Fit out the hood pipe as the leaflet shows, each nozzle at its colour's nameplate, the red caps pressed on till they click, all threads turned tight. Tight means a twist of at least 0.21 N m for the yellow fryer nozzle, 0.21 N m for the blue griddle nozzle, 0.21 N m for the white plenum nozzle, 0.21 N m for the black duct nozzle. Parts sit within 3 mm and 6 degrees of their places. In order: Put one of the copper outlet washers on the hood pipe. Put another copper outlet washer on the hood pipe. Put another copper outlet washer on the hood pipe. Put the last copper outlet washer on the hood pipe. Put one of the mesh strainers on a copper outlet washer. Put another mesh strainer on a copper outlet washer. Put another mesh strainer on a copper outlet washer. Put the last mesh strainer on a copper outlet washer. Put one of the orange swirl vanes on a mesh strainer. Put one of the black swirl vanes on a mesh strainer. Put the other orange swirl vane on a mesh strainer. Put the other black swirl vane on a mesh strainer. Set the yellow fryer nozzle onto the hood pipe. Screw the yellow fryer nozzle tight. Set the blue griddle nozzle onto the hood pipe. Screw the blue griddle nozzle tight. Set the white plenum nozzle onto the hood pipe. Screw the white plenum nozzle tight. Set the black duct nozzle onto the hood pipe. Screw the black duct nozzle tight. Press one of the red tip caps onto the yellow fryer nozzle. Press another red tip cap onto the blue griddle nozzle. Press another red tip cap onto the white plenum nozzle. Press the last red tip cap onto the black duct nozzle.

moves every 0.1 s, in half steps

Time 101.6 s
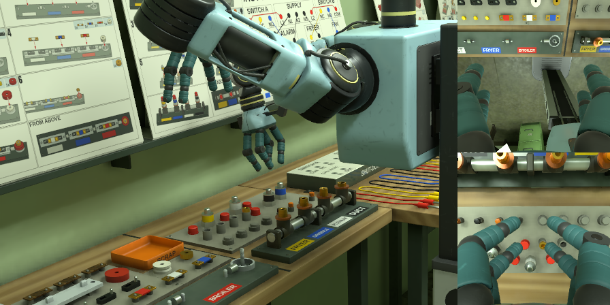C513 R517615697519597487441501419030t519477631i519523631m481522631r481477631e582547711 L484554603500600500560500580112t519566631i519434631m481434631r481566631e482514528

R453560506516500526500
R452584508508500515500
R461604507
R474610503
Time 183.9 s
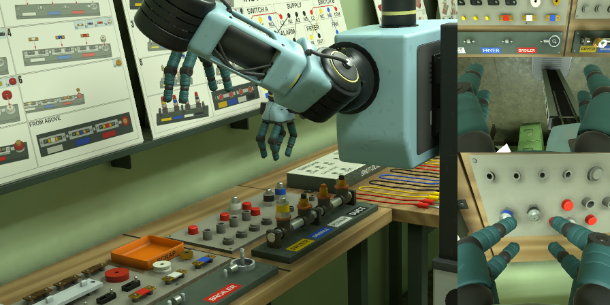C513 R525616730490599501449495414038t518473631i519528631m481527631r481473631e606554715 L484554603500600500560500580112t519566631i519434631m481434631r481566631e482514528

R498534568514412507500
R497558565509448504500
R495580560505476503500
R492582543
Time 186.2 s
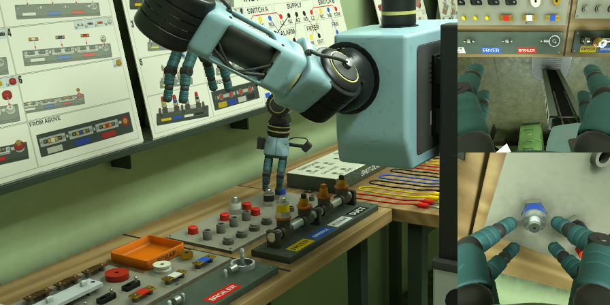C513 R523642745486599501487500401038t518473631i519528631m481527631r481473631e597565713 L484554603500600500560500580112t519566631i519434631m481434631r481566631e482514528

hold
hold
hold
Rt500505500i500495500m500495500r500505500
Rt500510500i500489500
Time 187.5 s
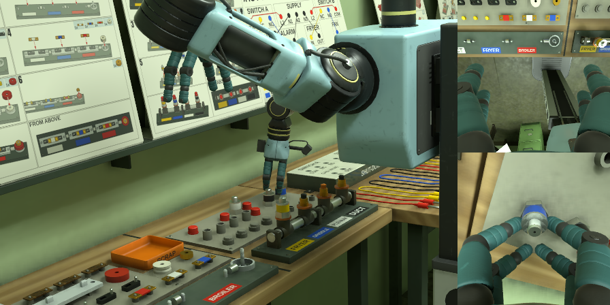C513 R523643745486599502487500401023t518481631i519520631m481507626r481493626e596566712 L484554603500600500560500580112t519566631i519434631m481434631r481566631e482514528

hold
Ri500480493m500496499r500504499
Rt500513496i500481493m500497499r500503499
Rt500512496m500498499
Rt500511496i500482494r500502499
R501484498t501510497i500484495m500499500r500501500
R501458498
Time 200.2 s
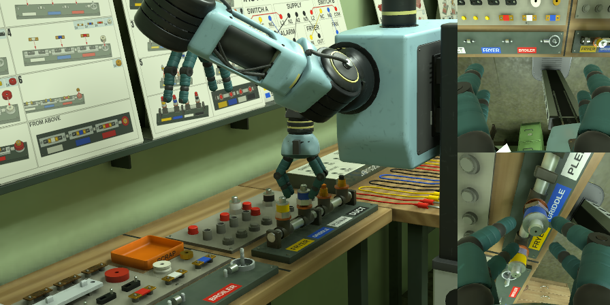C513 R536625668498600491598500482039t519472631i519528631m481528631r481473631e600559714 L484554603500600500560500580112t519566631i519434631m481434631r481566631e482514528

R521498499503370499500
R515500501500410500500
R509500500500454500500
hold
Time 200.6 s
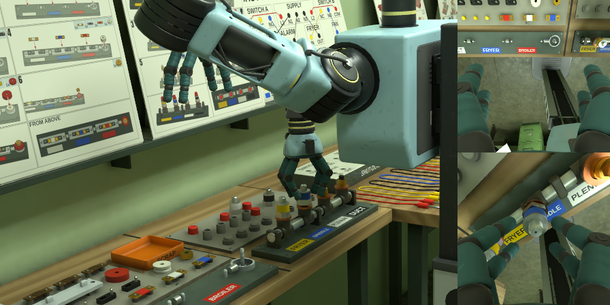C513 R538625668503600492595500531039t519472631i519528631m481528631r481473631e599558714 L484554603500600500560500580112t519566631i519434631m481434631r481566631e482514528

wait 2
R501500498500500500500
hold
Rt500510500i500490500m500490500r500505500
R503498499
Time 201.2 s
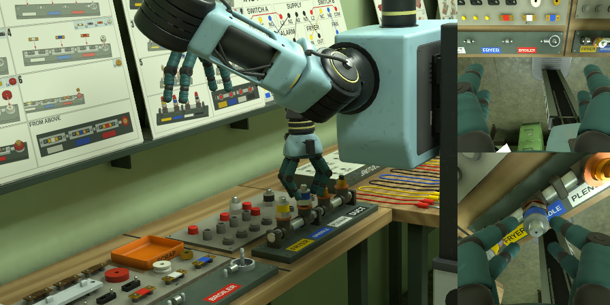C513 R538625668503600492595500532030t519477631i519524631m481524631r481475631e599558714 L484554603500600500560500580112t519566631i519434631m481434631r481566631e482514528

Rt500505500i500495500m500495500r500505500
Rt500503500i500501500m500496500r500505500
Rt500501500r500505500
Rt500504499i500493498m500495499r500505499
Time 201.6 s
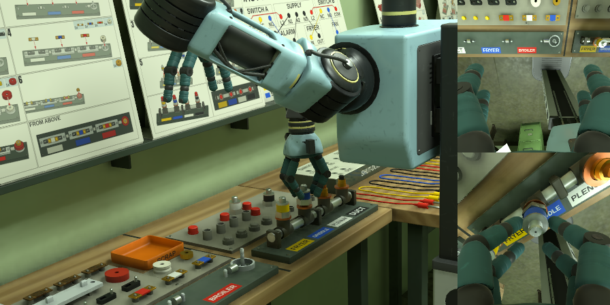C513 R538625668503600492595500532027t519481631i519524631m481518631r481481631e599558714 L484554603500600500560500580112t519566631i519434631m481434631r481566631e482514528

R501500498500510500500t500512495i500480493m500484494r500516494
R499500497500524500500t500518492i500470487m500475488r500524488
R494500499500554500500t500515494i500474490m500482492r500518492
R487498498500592500500t500512495i500478492m500494497r500506497
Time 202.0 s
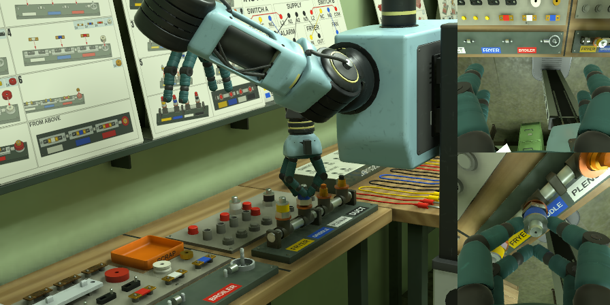C513 R537625668502600492598500518022t518483630i519521631m481505626r481493626e599559714 L484554603500600500560500580112t519566631i519434631m481434631r481566631e482514528

R484498501500620500500t500510496i500481493m500498499r500502499
R482498505500634500500t500508497i500483495m500499500r500500501e503506499
R485498508500638500500i500485495m500501500r500499500e503504499
R486498511502640501500t500507498r500499501e503506499
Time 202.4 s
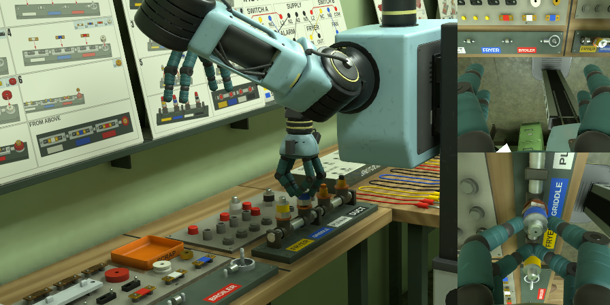C513 R534625669495600493578500437023t518482630i519522631m481506627r481492627e600560714 L484554603500600500560500580112t519566631i519434631m481434631r481566631e482514528

R489500513502640501500i500486496m500501500r500499500e503508499
R492500516500640500500
R496498518500640500500
R500498518500640500500
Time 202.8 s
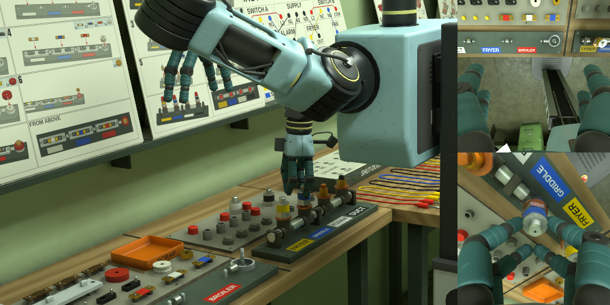C513 R533625672492600499505500400023t518482631i519521631m481507627r481491627e601562714 L484554603500600500560500580112t519566631i519434631m481434631r481566631e482514528

R503500517502640501500
R507500517502640501500
R511500514500640500500e499510497
R514500512500640500500
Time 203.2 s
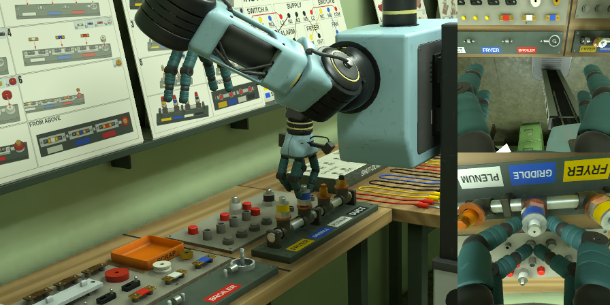C513 R534625675494600505436500423023t518481631i519521631m481507627r481491627e601564713 L485554603500600500560500580112t519566631i519434631m481434631r481566631e482514528

R516500508500642500500
R517500506500642500500
R520500501500640500500
R520498496500640500500e500514496
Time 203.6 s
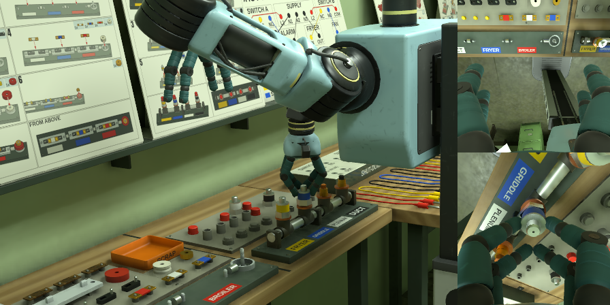C513 R537625676501600508400500507023t518480631i519520631m481507627r481491627e602567713 L484554603500600500560500580112t519566631i519434631m481434631r481566631e482514528

R519500494500640500500e500514496
R519500489500640500500t500510497m500499500r500501500e500514496
R516500486500640500500
R512498484501640498500
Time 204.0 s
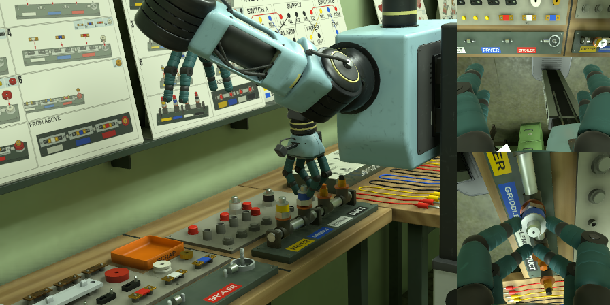C513 R540625675506600505439500579023t518481631i519520631m481506627r481491627e602569712 L484554603500600500560500580112t519566631i519434631m481434631r481566631e482514528

R508500479501640498500
R503500479500640500500
R502500479500642500500t501509497i500489496m500501500r500499500
R497500479500642500500e504516493
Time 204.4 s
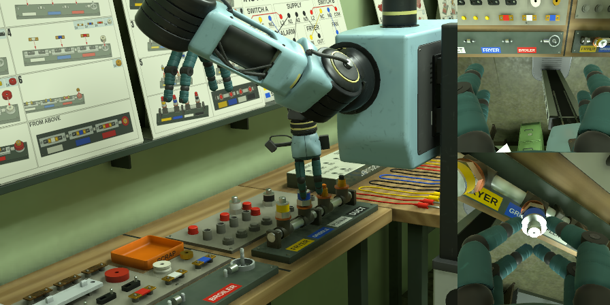C513 R541625671508600498519500598023t518481631i519521631m481507627r481491627e603574710 L484554603500600500560500580112t519566631i519434631m481434631r481566631e482514528

R495500484500616500500t501508498i500489497m500502501
R496498489500570500500t500509497i500488496m500501500
Ri500486496m500499500r500501500
Rt500509497i500486495
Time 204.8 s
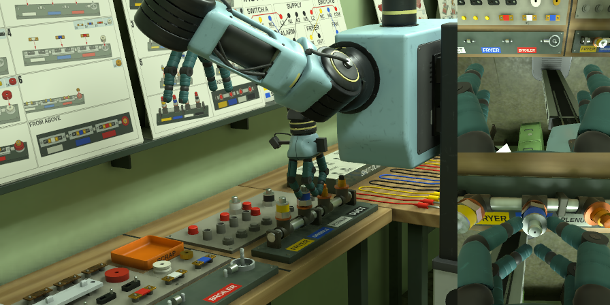C513 R540625669507600495557500582023t518482631i519521631m481507627r481491627e603575710 L484554603500600500560500580112t519566631i519434631m481434631r481566631e482514528

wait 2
Rt500504499i500493498
Rt500499500i500500501
Rt500498500i500502500m500503500r500498500
R500500500t500496500i500504500m500505501r500495501
Rt500491500i500508499m500514502r500487502
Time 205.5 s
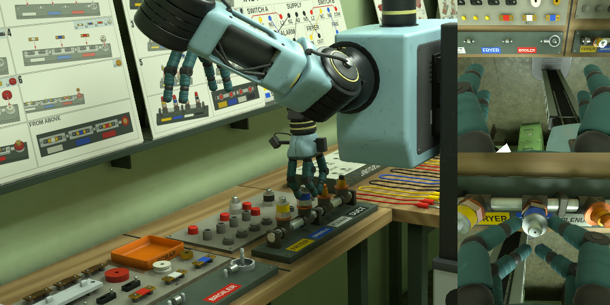C513 R540625669507600495557500582030t518478631i519524632m481510627r481488628e603575710 L484554603500600500560500580112t519566631i519434631m481434631r481566631e482514528

R503500499500498500500t500493500m500515503r500486502
R504500502500478500500i500502499m500514502r500488502
R506500505500452500500i500499500m500509502r500492502
R506500510500416500500m500506501
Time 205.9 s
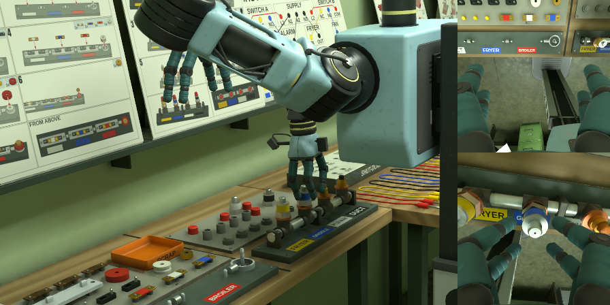C513 R541625670508600496542500591040t518472631i519528631m481525630r481475630e603575710 L484554603500600500560500580112t519566631i519434631m481434631r481566631e482514528

R506498514500388500500r500497501
R503498517502370501500
R499498520502364501500e496478509
R497500519500362500500r500499500e496476509
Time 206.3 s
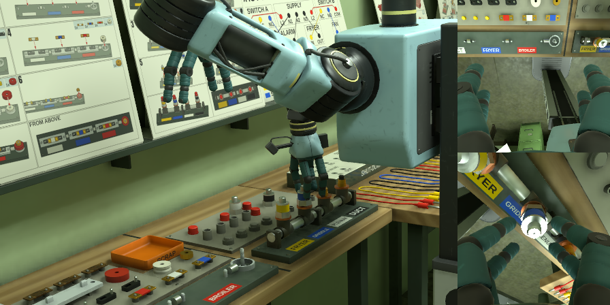C513 R541625673508600503467500594039t518472631i519528631m481527631r481473631e602572711 L484554603500600500560500580112t519566631i519434631m481434631r481566631e482514528

R494498517500362500500e496474509
R488498514500362500500
R486498511500360500500
R483500507500360500500
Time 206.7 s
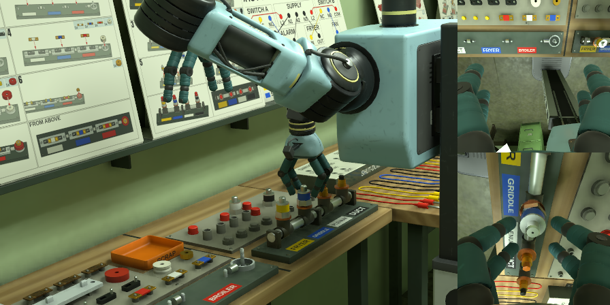C513 R538625676503600507408500538039t518472631i519528631m481527631r481472631e602568712 L484554603500600500560500580112t519566631i519434631m481434631r481566631e482514528

R482500505500360500500
R482500500500362500500
R484498497500362500500
R484498492502362501500e497480505
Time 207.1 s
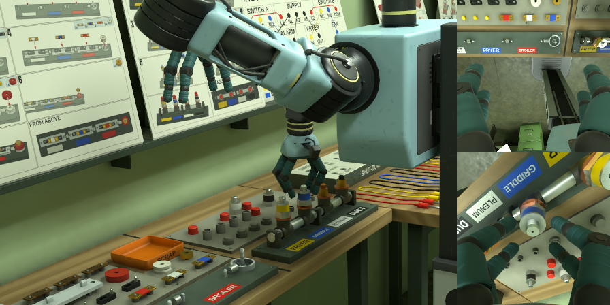C513 R535625676498600508406500467039t518472631i519528631m481527631r481472631e601566713 L484554603500600500560500580112t519566631i519434631m481434631r481566631e482514528

R486498488502362501500
R488498483500360500500
R491500482500360500500
R496500480500360500500
